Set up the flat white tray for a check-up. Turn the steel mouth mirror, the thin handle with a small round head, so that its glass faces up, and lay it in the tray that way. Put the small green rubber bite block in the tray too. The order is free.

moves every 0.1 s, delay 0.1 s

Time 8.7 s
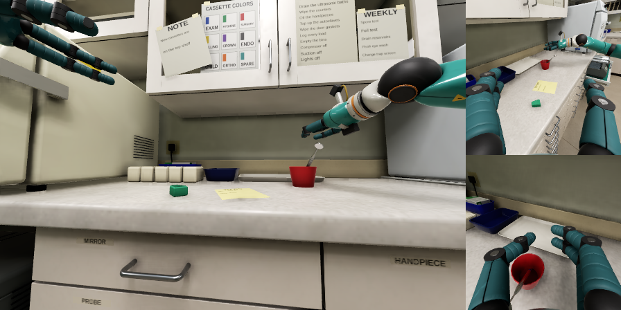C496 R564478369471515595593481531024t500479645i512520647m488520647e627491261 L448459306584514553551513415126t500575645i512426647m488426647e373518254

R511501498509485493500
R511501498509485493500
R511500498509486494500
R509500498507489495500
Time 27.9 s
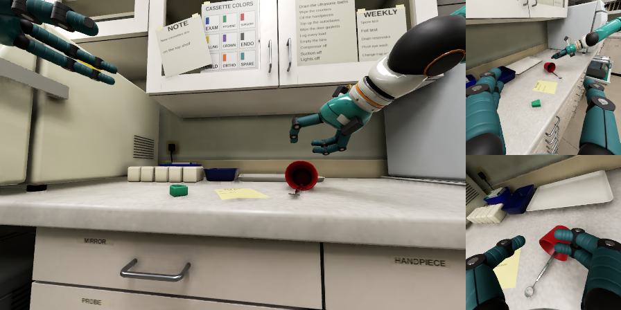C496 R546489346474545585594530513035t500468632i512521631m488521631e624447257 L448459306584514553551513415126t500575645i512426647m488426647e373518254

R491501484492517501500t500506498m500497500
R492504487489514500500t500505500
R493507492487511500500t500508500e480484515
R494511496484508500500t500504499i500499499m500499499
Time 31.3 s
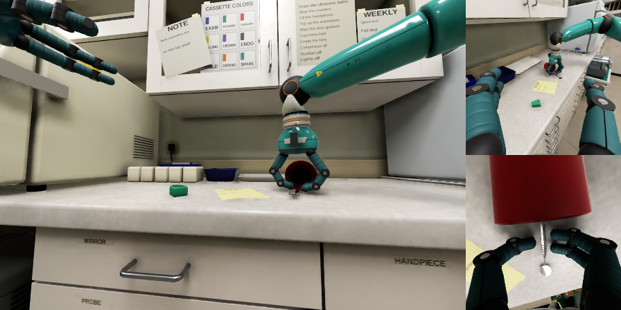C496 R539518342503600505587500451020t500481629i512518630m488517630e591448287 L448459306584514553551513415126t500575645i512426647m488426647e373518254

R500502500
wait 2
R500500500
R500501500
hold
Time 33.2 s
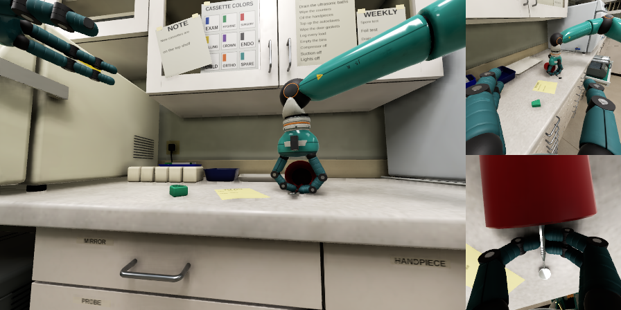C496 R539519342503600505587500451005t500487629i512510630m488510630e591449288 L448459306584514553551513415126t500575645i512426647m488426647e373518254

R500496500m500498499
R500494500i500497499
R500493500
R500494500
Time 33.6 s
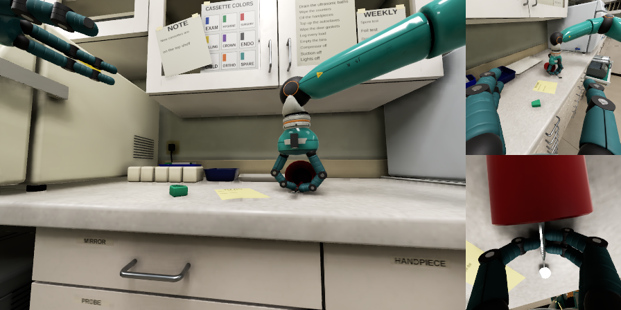C496 R539517342503600506587500451005t500488629i512510631m488510630e591448287 L448459306584514553551513415126t500575645i512426647m488426647e373518254

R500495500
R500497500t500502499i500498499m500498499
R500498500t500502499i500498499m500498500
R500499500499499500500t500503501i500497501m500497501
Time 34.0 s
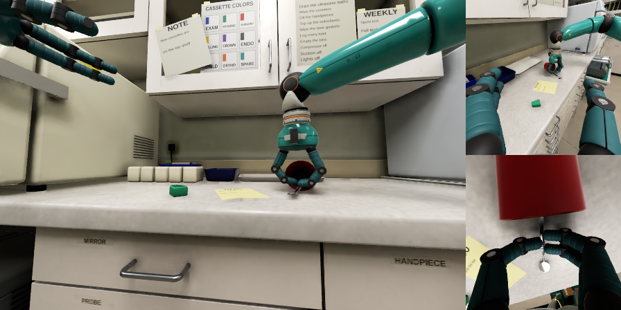C496 R539515342503600506587500451000t500490628i512507630m488508629e591447287 L448459306584514553551513415126t500575645i512426647m488426647e373518254

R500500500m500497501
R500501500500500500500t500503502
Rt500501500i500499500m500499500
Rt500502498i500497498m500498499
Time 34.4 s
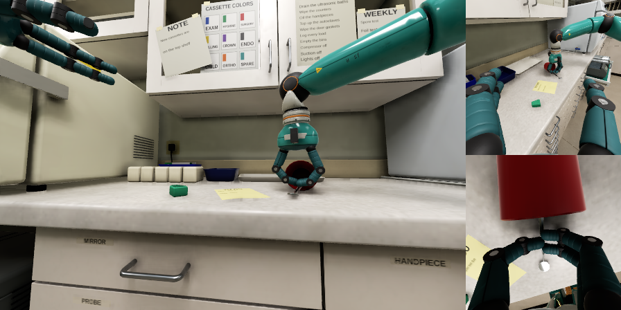C496 R539515342503600505587500451000t500493630i512505631m488505630e591447287 L448459306584514553551513415126t500575645i512426647m488426647e373518254

Rt500502498m500497499
hold
Rm500499499
Rt500497500i500503500m500504500
Rt500491501i500510501m500510501
Rt500489502i500512501m500512501
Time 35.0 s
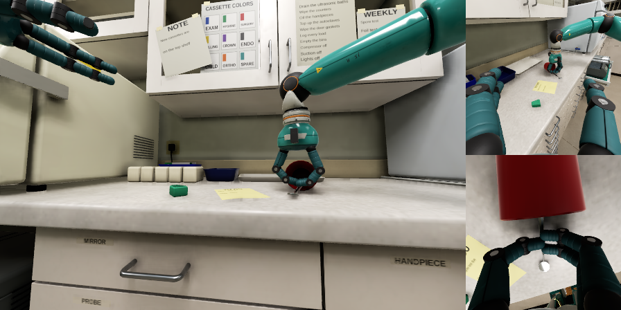C496 R539515342503600505587500451000t500491629i512506630m488507630e591447287 L448459306584514553551513415126t500575645i512426647m488426647e373518254

Rt500491501i500511501m500510501
hold
hold
hold
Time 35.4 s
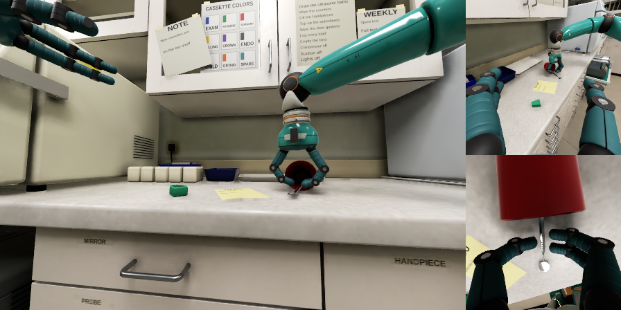C496 R539515342503600505587500451018t500482630i512517631m488517631e591447287 L448459306584514553551513415126t500575645i512426647m488426647e373518254

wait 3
R500502500
R500503501
R500505501
R500507502499500500500
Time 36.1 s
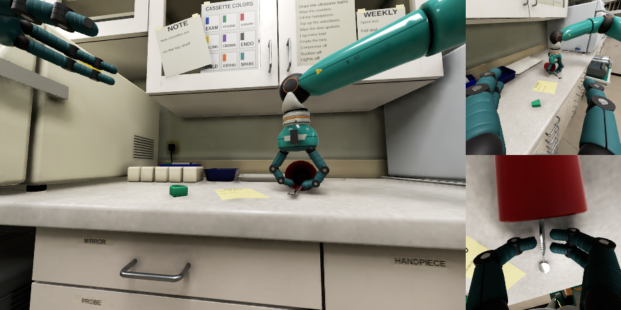C496 R539516343503600505587500451018t500482630i512517631m488517631e591448287 L448459306584514553551513415126t500575645i512426647m488426647e373518254

R500508502
R500507502
R500505501500500501500
R500504501
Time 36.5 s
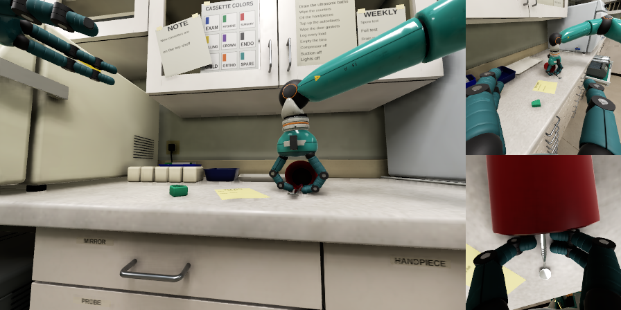C496 R539519343502600504587500451018t500482629i512517631m488516630e590449288 L448459305584514553551513415126t500575645i512426647m488426647e373518254

hold
hold
Rt500506500i500495500m500496501
hold
Ri500495500m500496501
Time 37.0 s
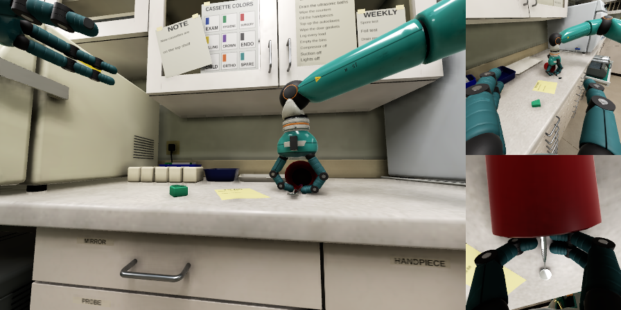C496 R539519343502600504587500451011t500486629i512514631m488514630e590450288 L448459306584514553551513415126t500575645i512426647m488426647e373518254

Rt500503500i500495500m500496501
Rt500503500i500495500m500496501
Rt500498500i500500501m500496501
Rt500499499i500499499m500501500
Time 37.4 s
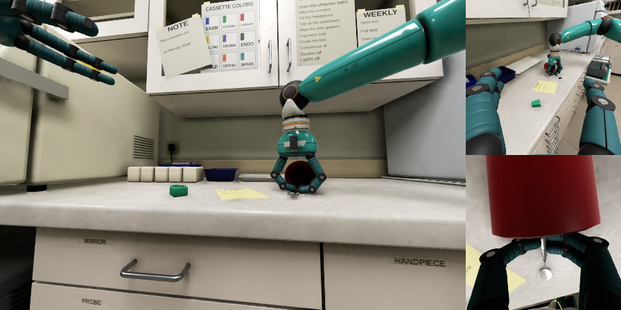C496 R539519343502600504587500451006t500487629i512510631m488510630e590450288 L448459306584514553551513415126t500575645i512426647m488426647e373518254

R500503500t500502498i500498498m500500499
hold
hold
Rm500499501
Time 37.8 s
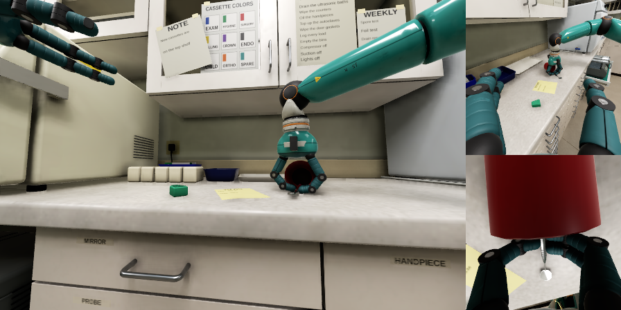C496 R539519343502600504587500451005t500488628i512510630m488511629e591450288 L448459306584514553551513415126t500575645i512426647m488426647e373518254

R500501500
R500500500
hold
R500499500
R500498500
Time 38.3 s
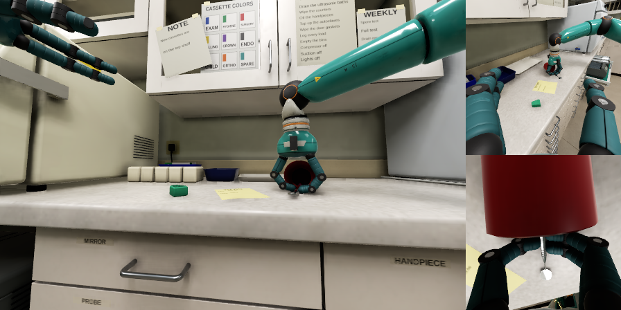C496 R539519343502600504587500451005t500488628i512510630m488511630e590450288 L448459306584514553551513415126t500575645i512426647m488426647e373518254

R500497500
R500497500
R500497500
R500497500t500502500i500498500m500498499
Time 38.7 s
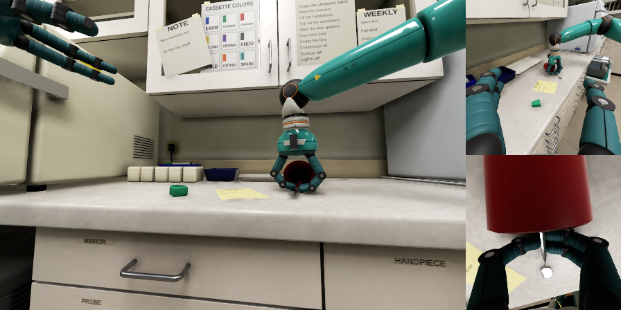C496 R539518343502600504587500451005t500488628i512510630m488511630e590449288 L448459306584514553551513415126t500575645i512426647m488426647e373518254

R500496500
R500496500
R500497500
R500498500
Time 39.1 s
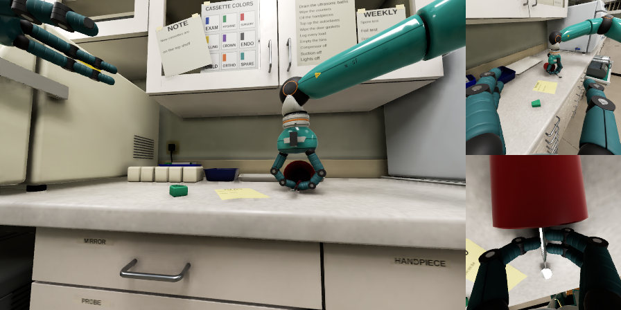C496 R539517343502600504587500451005t500488629i512510631m488511630e590449288 L448459306584514553551513415126t500575645i512426647m488426647e373518254

hold
Rt500503499m500497499
hold
hold
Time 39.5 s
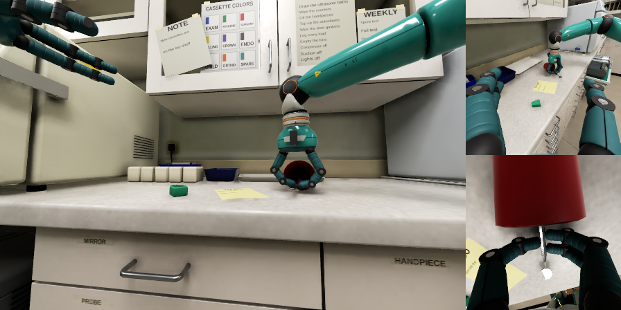C496 R539516343502600504587500451005t500488629i512510631m488511630e590448288 L448459306584514553551513415126t500575645i512426647m488426647e373518254

R499499498
R498498496
R497496493
R495496490
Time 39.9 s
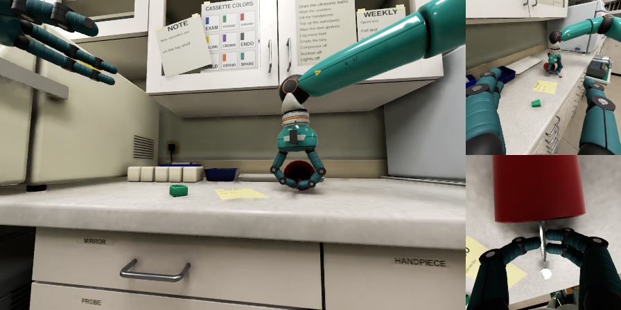C496 R539516342502600504587500451005t500488629i512510631m488510630e591448287 L448459306584514553551513415126t500575645i512426647m488426647e373518254

R493495487
R491495483
R490495480
R490496478
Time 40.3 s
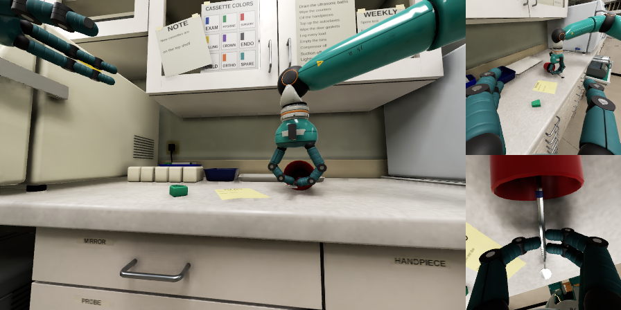C496 R535513336502600504587500451005t500488629i512510631m488510630e592445286 L448459306584514553551513415126t500575645i512426647m488426647e373518254

R493496479
R498497480500499500500
R511496484501497499500e514492488
R523496487501496499500
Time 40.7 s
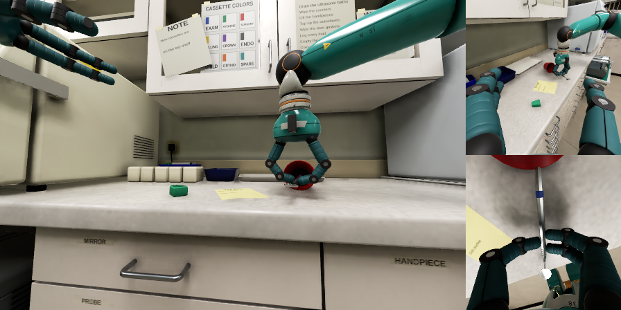C496 R533512327502600505588500452005t500488629i512510631m488510630e596442282 L448459306584514553551513415126t500575645i512426647m488426647e373518254

R532497489501495500500
R536497490502494500500
R537497492502494499500
R537497495502494499500
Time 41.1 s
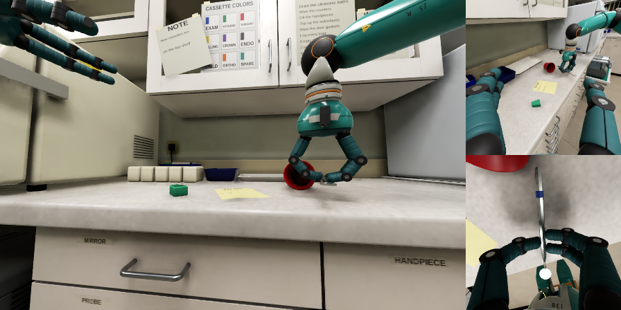C496 R550510322503600509592501460005t500488629i512510631m488510630e609443273 L448459306584514553551513415126t500575645i512426647m488426647e373517254

R536498503502495499500e521502480
R535498510502495499500e516502484
R534497518502496499500e511504490
R533498523501496499500i500497499m500497498e507504494
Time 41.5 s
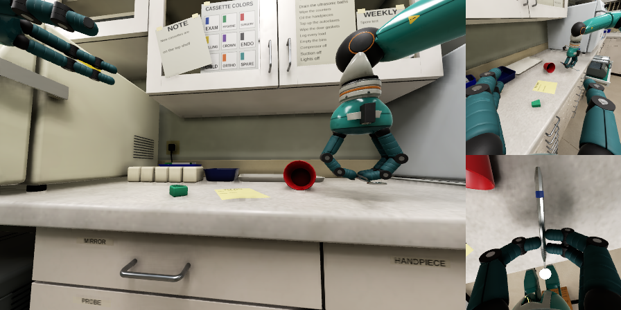C496 R565509326503599512595501467005t500488629i512510631m488510630e616444266 L448459306584514553551513415126t500575645i512426647m488426647e373518254

R528499526501496499500e502504500
R523499530502495499500
R516499535503495499500
R510499538503495499500
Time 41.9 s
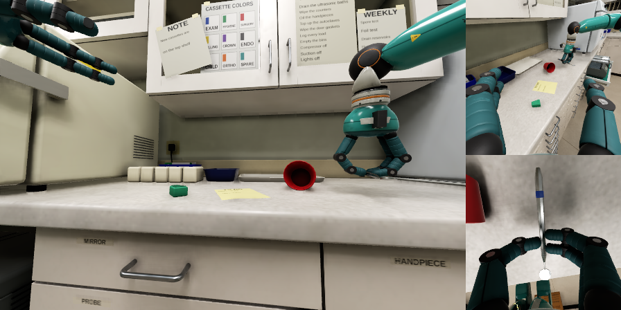C496 R575508339503599514597501474005t500488629i512510631m488510630e615447268 L448459306584514553551513415126t500575645i512426647m488426647e373518254

R507500539503495499500
R506500540503495499500
R504500538502495499500
R502501535502496499500
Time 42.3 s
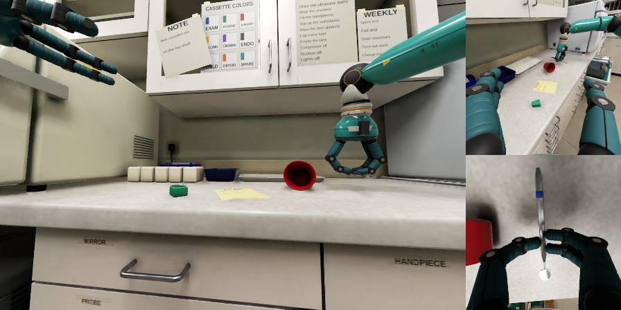C496 R578509354503598517598501481005t500488629i512510631m488510630e608450278 L448459306584514553551513415126t500575645i512426647m488426647e373518254

R498502530
R495503527502499500500
R494504525
R494504525501499500500
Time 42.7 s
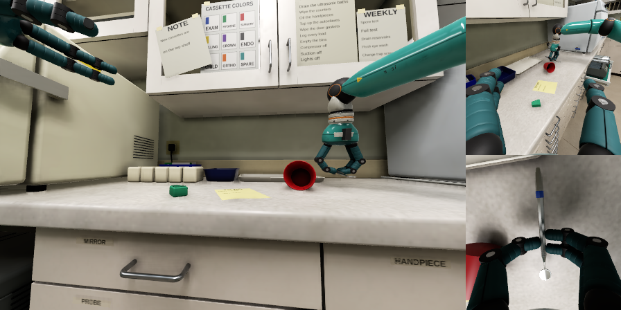C496 R577510367502598519599501484005t500488629i512510631m488510630e598454286 L448459306584514553551513415126t500575645i512426647m488426647e373518254

R493503524
R493503522501499499500
R495503516
R497502511
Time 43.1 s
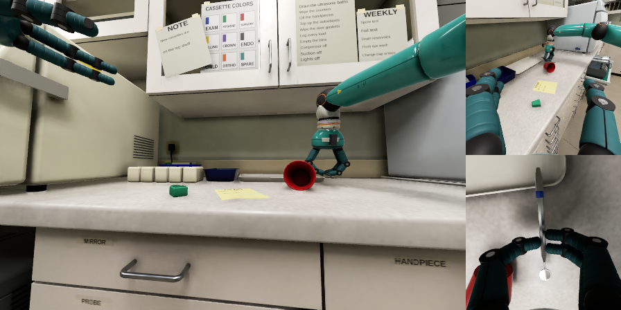C496 R574511377503598519599500485005t500488629i512510631m488510630e586458293 L448459306584514553551513415126t500575645i512426647m488426647e373518254

hold
hold
hold
R500501502
